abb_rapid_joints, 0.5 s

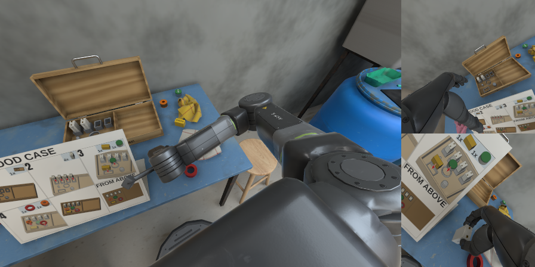R joints 63 28 -95 124 -157 93 -85, 359 -40 94, -1 0 -100, 100 3 -1, 30, tips 15 23 124, 24 67 125, 6 68 125, -10 41 57, -22 41 52. L joints 101 42 -54 104 74 -110 54, 455 196 495, 0 0 -100, -100 0 0, 96, tips 15 12 123, 21 -106 124, 4 -106 125, -13 -107 122, -28 -104 102. Torso joints 343. Base. Head -30 52. Camera 63 -37 647, 52 -31 -79, -50 -87 1
T_ROB_R: MoveAbsJ [63.1,28.3,-94.9,124.4,-156.7,92.8,-85.0], vmax, fine, tool0;
T_ROB_R: g_MoveTo 29.8;
T_ROB_R: Set_thumb [14.5,22.8,124.2];
T_ROB_R: Set_index [23.6,67.2,125.4];
T_ROB_R: Set_middle [5.7,68.1,124.6];
T_ROB_R: Set_ring [-9.8,41.0,57.0];
T_ROB_R: Set_little [-21.7,41.0,52.0];
T_ROB_L: MoveAbsJ [100.8,41.8,-54.4,104.5,74.2,-110.4,53.8], vmax, fine, tool0;
T_ROB_L: g_MoveTo 96.0;
T_ROB_L: Set_thumb [15.1,12.0,123.1];
T_ROB_L: Set_index [21.1,-105.6,124.2];
T_ROB_L: Set_middle [4.0,-106.2,125.3];
T_ROB_L: Set_ring [-12.5,-106.9,121.5];
T_ROB_L: Set_little [-28.1,-104.4,102.2];
Set_torso [342.6];
Set_base [0.0,0.0,0.0];
Set_head [-30.0,52.0];

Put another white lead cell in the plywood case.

T_ROB_R: MoveAbsJ [69.8,34.7,-88.4,126.9,-146.6,93.0,-89.1], vmax, fine, tool0;
T_ROB_R: g_MoveTo 15.4;
T_ROB_R: Set_thumb [16.9,43.4,119.2];
T_ROB_R: Set_index [22.9,56.1,122.6];
T_ROB_R: Set_middle [5.5,60.3,121.8];
T_ROB_R: Set_ring [-10.8,42.6,55.5];
T_ROB_R: Set_little [-21.3,41.0,52.0];
T_ROB_L: MoveAbsJ [100.8,41.7,-54.4,104.4,74.2,-110.4,53.7], vmax, fine, tool0;
Set_base [-0.1,-0.1,0.0];
